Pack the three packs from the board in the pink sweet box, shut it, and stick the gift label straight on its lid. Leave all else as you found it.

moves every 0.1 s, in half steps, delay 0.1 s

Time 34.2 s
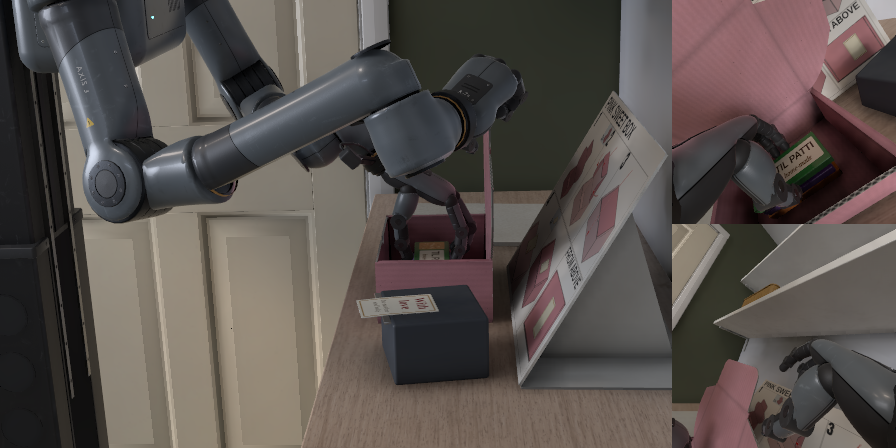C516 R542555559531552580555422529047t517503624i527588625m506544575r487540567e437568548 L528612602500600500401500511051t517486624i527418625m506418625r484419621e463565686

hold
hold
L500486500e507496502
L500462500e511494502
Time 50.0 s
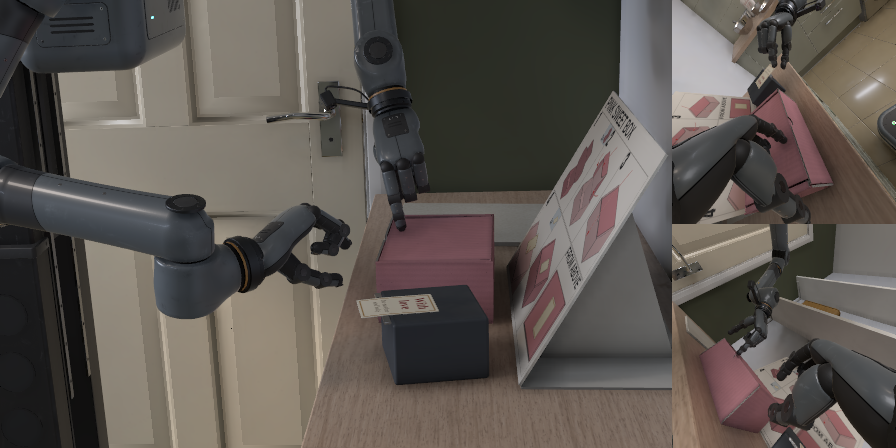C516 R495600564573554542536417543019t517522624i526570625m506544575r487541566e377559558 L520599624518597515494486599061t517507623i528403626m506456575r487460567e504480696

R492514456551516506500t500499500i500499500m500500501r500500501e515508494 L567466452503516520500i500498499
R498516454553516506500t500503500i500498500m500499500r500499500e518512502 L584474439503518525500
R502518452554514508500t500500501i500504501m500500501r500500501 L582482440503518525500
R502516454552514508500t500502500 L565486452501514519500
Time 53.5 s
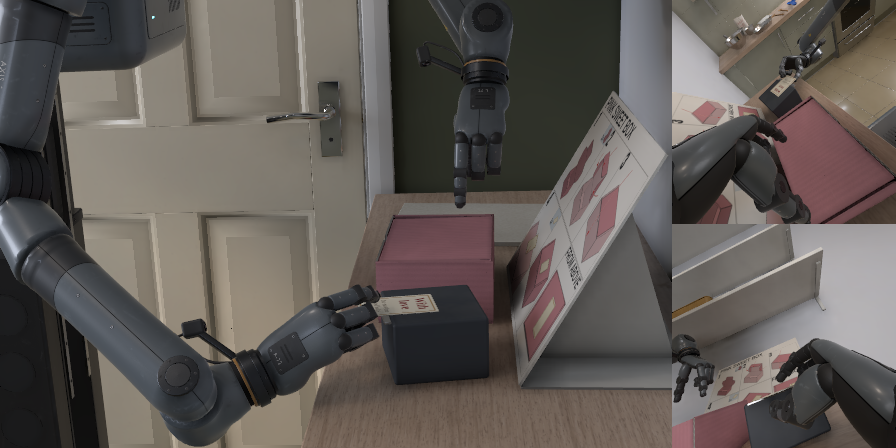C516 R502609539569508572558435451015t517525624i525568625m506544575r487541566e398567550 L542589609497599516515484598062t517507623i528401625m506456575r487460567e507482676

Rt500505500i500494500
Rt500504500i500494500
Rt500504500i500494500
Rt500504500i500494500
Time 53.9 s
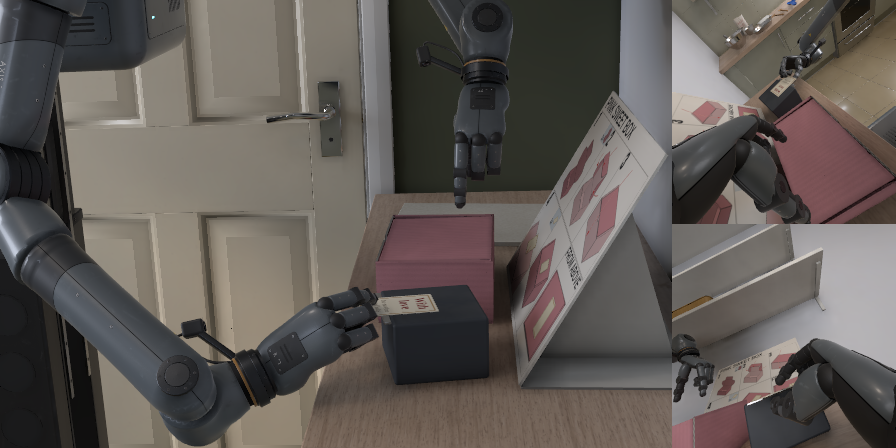C516 R502609539569508571558435451006t517530624i525562625m506544575r487541566e398567550 L542589609497599516515484598062t517507623i528401625m506456575r487460567e507482676

Rt500504500i500494500
Rt500504500i500494500
Rt500504500i500494499
Rt500504500
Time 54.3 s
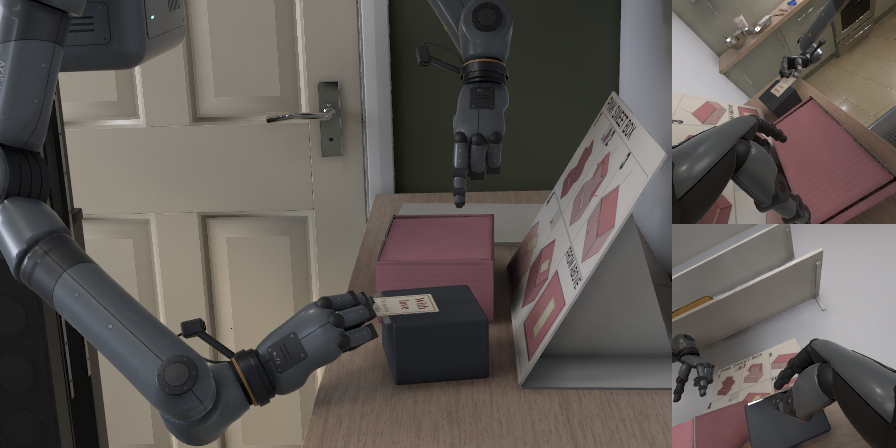C516 R502609539569508571558435451000t517535624i524555626m506544575r487541566e398567550 L542589609497599516515484598062t517507623i528401625m506456575r487460567e507482676

Rt500505500i500498500
Rt500503499i499496499
Rt501507497i499491496m500500497r500500498
Rt502511496i499486494r500500497
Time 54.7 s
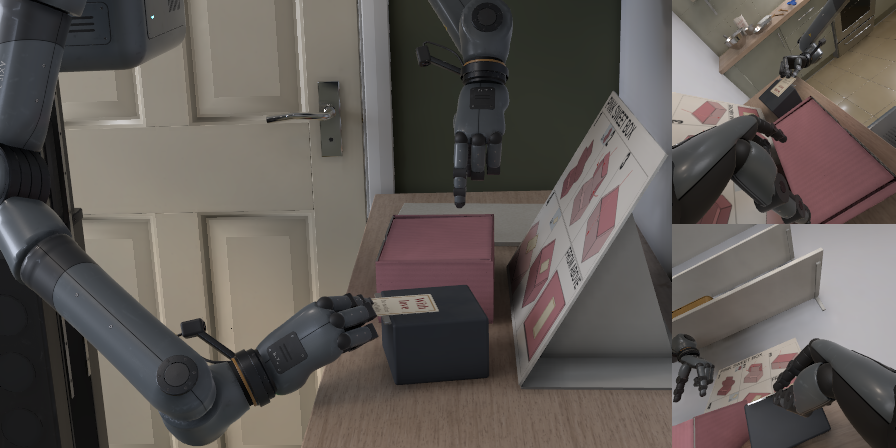C516 R502609539569508571558435451000t517538624i524552625m506544575r487541566e398567550 L542589609497599516515484598062t517507623i528401625m506456575r487460567e507482676

Rt502511496m500500497r500500497
R498498501t502512496m500500497r500500497
R496480501m500500497r500500497e485498512
R494460500t503511496m500500497r500500497e472496523
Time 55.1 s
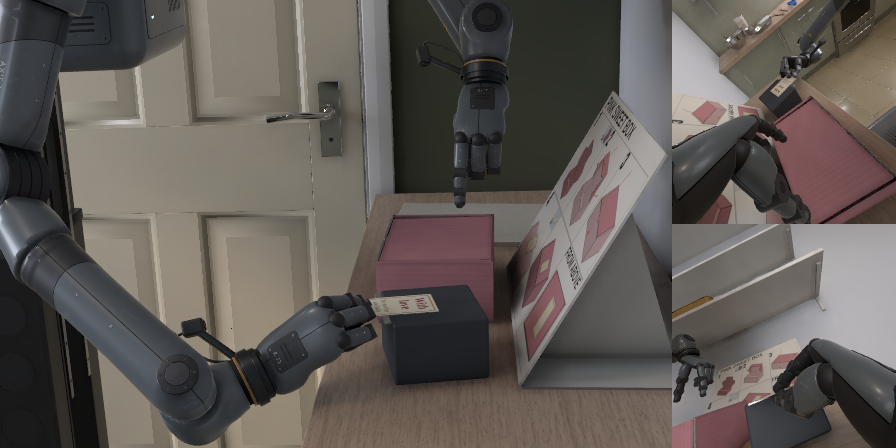C516 R502608540570508571558435451000t516539623i524549624m506544571r487541563e398567550 L542589609497599516515484598062t517507623i528401625m506456575r487460567e507482676

R492446503i499489495m500500497r500500497
R495444510m500500497
R506454532500504500500m500500497r500501497e466490517
R518466555500508500500e471492526
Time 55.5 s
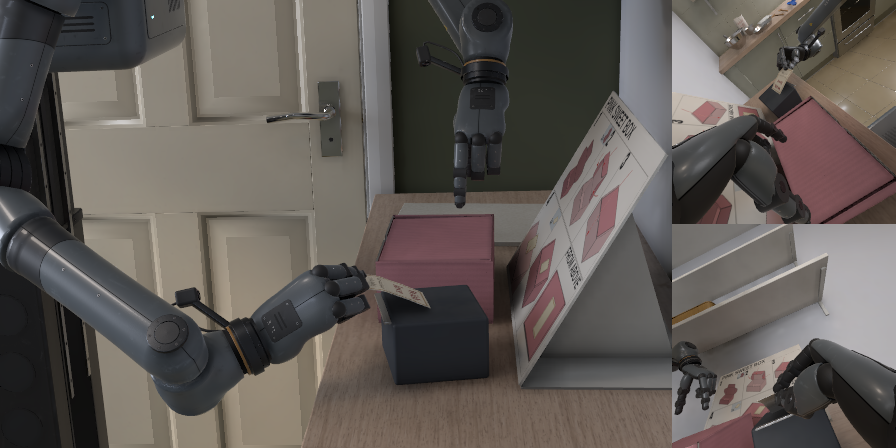C516 R501598541569509571558435451000t515540623i524549624m506544567r487541559e391565554 L542589609497599516515484598062t517507623i528401625m506456575r487460567e507482676

R530482581501510502500m500501498e484500542
R538496597501510502500m500501498r500501499e498506558
R543500605501512502500e507508566
R543502605501512502500e512506568
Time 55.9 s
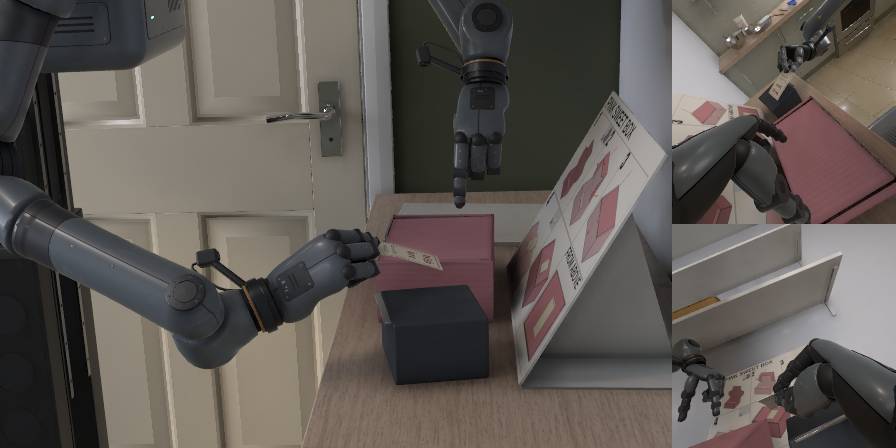C516 R507594557574509567555435447000t515540623i524549624m506545564r487542557e387565563 L542589609497599516515484598062t517507623i528401625m506456575r487460567e507482676

R543502604499512503500e515504558
R545500603499512503500e516504539
R540500596501512502500e518506519
R536502585501510502500e520506514
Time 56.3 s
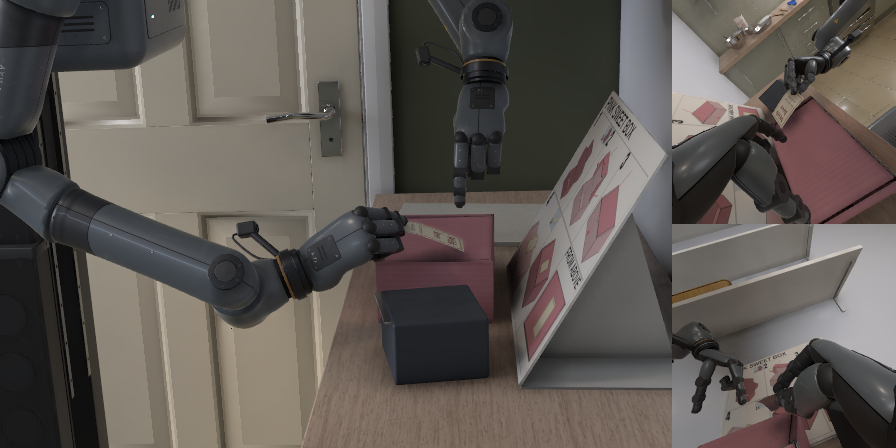C516 R517594580580510559551436442000t515540623i524549624m506545564r486542557e390566575 L542589609497599516515484598062t517507623i528401625m506456575r487460567e507482676

R526500563498508501500t505511496e519506510
R516500543t503508498i499492497e513504506
R508502521500502500500t501503499i500497499e507502502
Rt500499500i500501500
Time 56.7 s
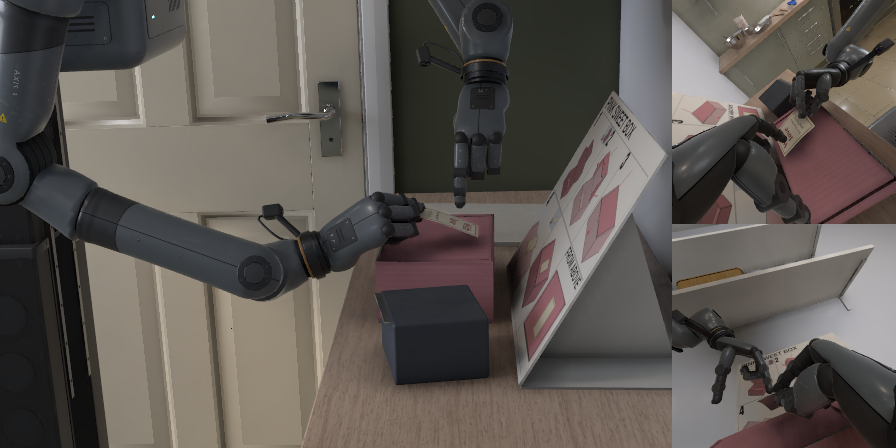C516 R523594594583511554548436439000t516540623i524549624m506545564r486542557e394567578 L542589609497599516515484598062t517507623i528401625m506456575r487460567e507482676

R500500500t500499500
Rt500498500i500502500
Rt500497500i500503500
Rt501494500i501508500m500500502r500499502
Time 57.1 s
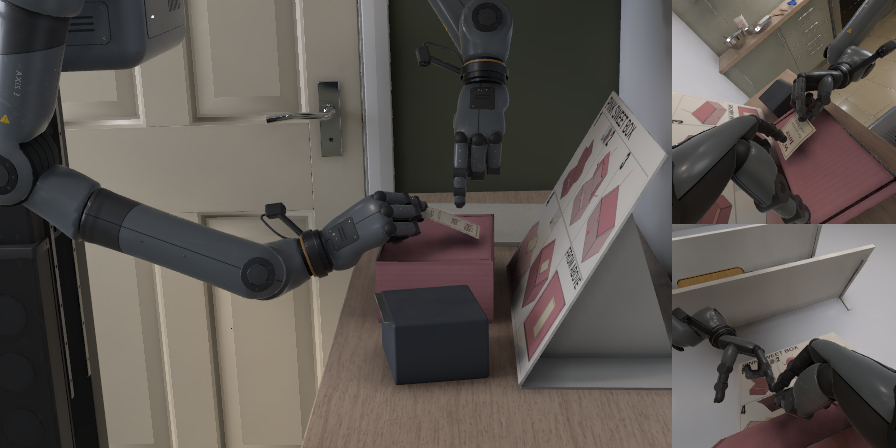C516 R523594595584511554547436439000t515538623i524550624m506545564r486542557e394567578 L542589609497599516515484598062t517507623i528401625m506456575r487460567e507482676

Rt501487500i501513500m500499505r500499505
Rt501487500m500498507r500499505
Rt501488500m500499507r500499506
Ri500503501m500500506r500499505
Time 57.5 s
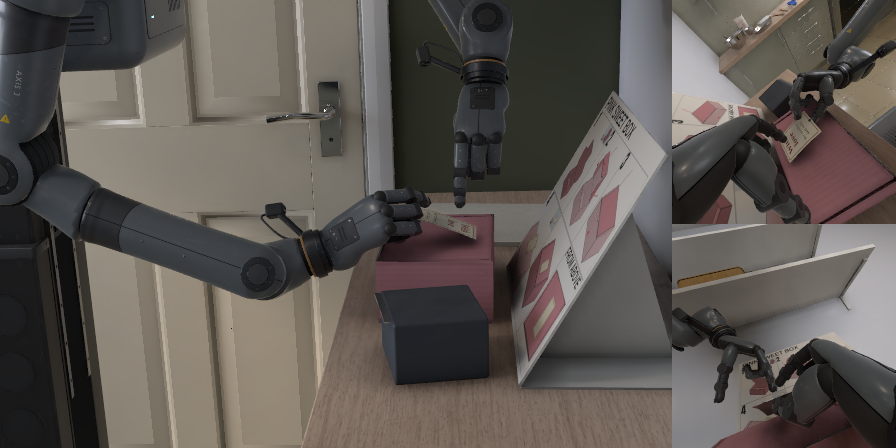C516 R523594595584511554547436439010t516527623i525562624m506544568r487541561e394567578 L542589609497599516515484598062t517507623i528401625m506456575r487460567e507482676

Rr500499504
Rt501499501
Rt501501501r500500501
Rt500502501m500500501
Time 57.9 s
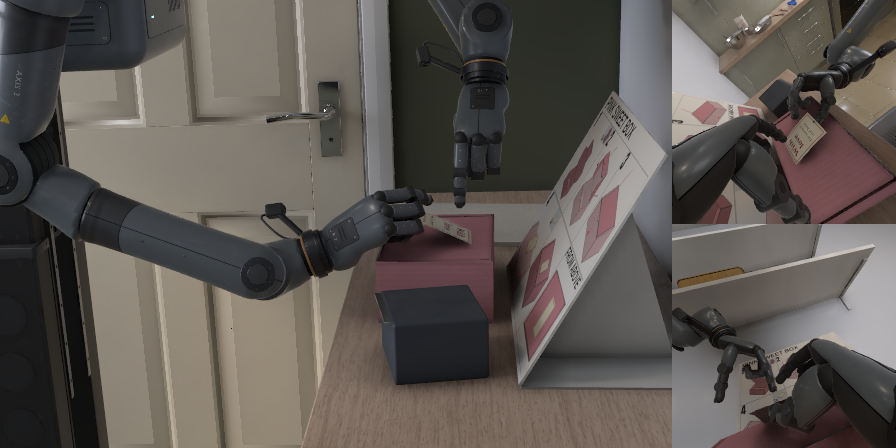C516 R523594595584511554547436439018t517520623i525565625m506544574r487540566e394567578 L542589609497599516515484598062t517507623i528401625m506456575r487460567e507482676

Rt500503500
Rt500503500
Rt500503500
Rt499503500
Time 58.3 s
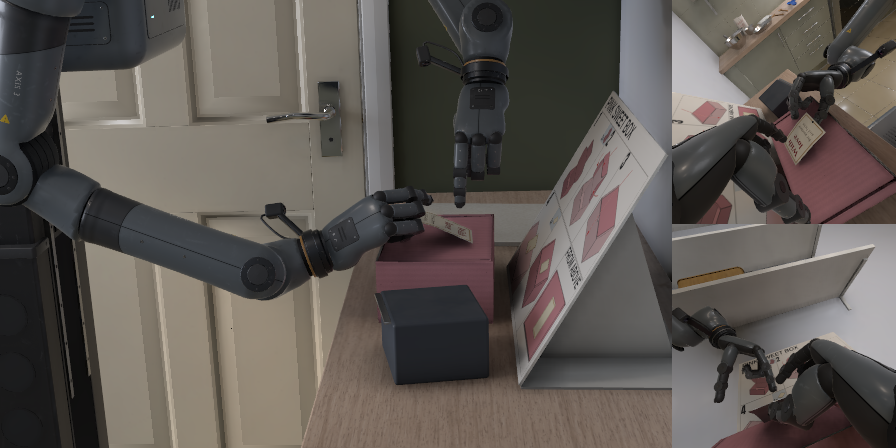C516 R523594595584511554547436439015t518523624i525565625m506544575r487540566e394567578 L542589609497599516515484598062t517507623i528401625m506456575r487460567e507482676

Rt499503500
hold
hold
hold
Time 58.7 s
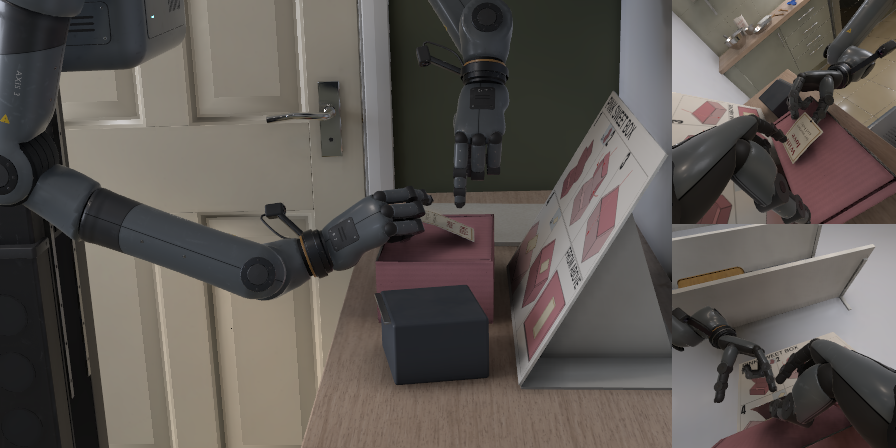C516 R523594595584511554547436439012t517526624i525565625m506544575r487540566e394567578 L542589609497599516515484598062t517507623i528401625m506456575r487460567e507482676

hold
R497502499500502500500 L494504500502500510500e503520503
R496506500503506501500e498498505 L487508500503502518500
R496508500503508501500e499498509 L481512501503502525500e505540496
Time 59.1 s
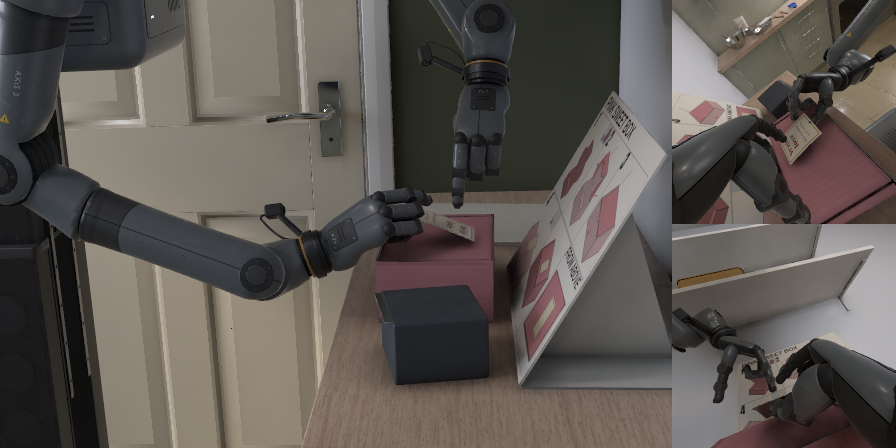C516 R523594595584511553547436438011t517527624i525565625m506544575r487540566e394567578 L541589609493598517516484598062t517507623i528401625m506456575r487460567e508483676

R497508499502510499500e500498511 L478512499502500529500e504548494
R497506497502508499500t500499500e501500508 L484512502503500526500e504544492
R497506499500506500500t500499499e500500506 L485510501503500520500e502536493
Re501500502 L485518499502500510500e501530502
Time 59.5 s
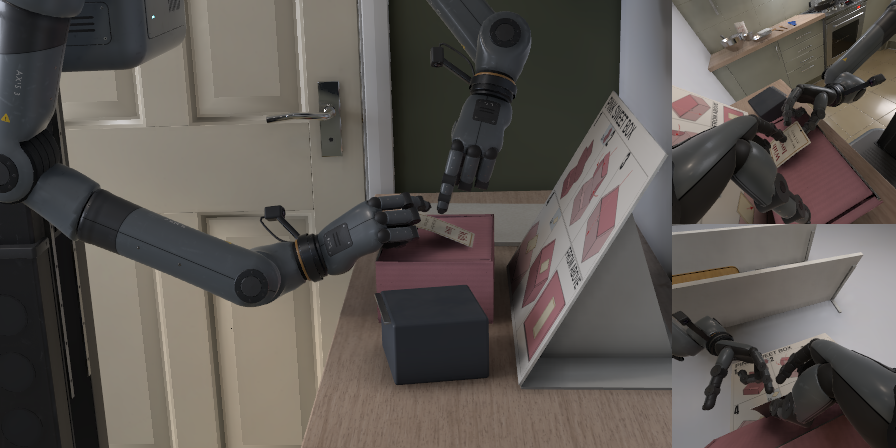C516 R522596594587510548543438435012t517526624i525565625m506544575r487540566e394567580 L537592609474595519519486597062t517507623i528401625m506456575r487460567e508492675

L484526502e501526508
L488530502e499528509
L496528501e500532504
L498524501e498522501
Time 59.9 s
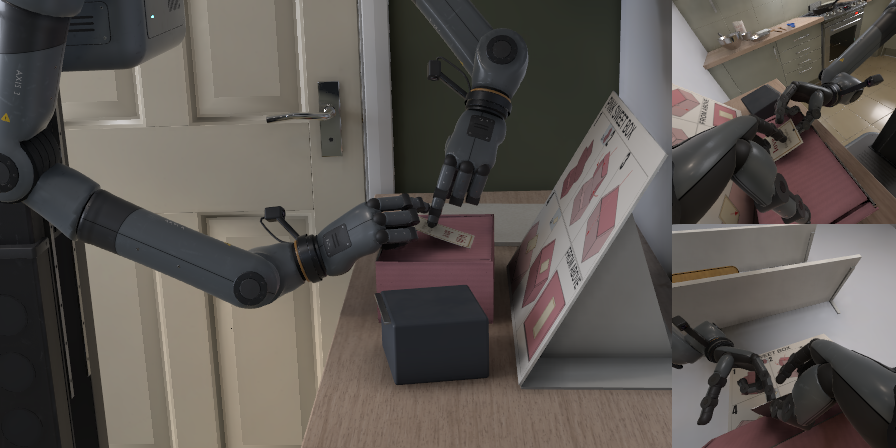C516 R522596594588510547542437434012t517526623i525565625m506544575r487540566e394567580 L534597609472594520520486597062t517507623i528401625m506456575r487460567e508499676

R500500500t500500501 L500520500
L500516500
L498514501
Rt502502500
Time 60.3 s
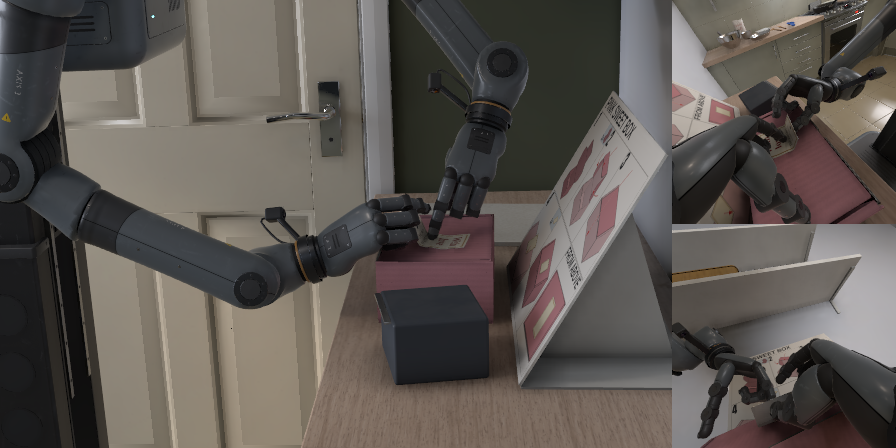C516 R522597594588510547542437434015t515524624i525565625m506544575r487540566e394567580 L534601609471594519520486597062t517507623i528401625m506456575r487460567e508503676

Rt503503500 L500506500
Rt504504500
Rt505504500
Rt505504499
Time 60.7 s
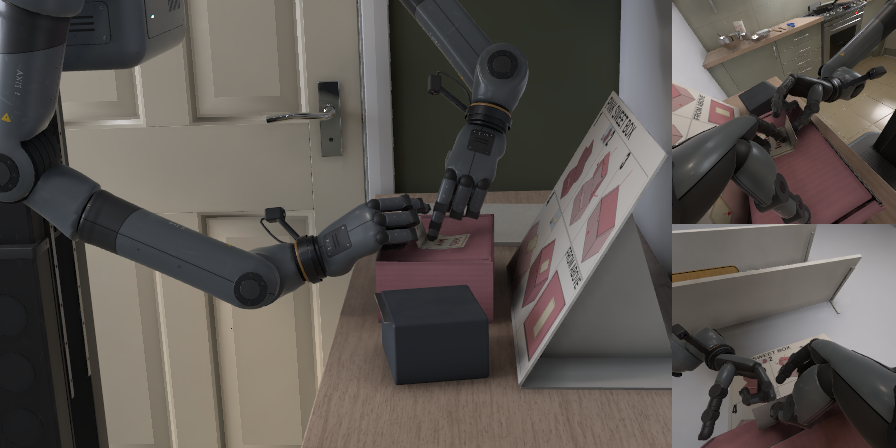C516 R522597594588510547542437435015t514523624i525565625m506544575r487540566e394567580 L534602609471594519520487597062t517507623i528401625m506456575r487460567e508504676

R500492500t506505499 L500506500
R502488499 L500508500
R504484500t506506499 Li500499500
R504480500t507507499
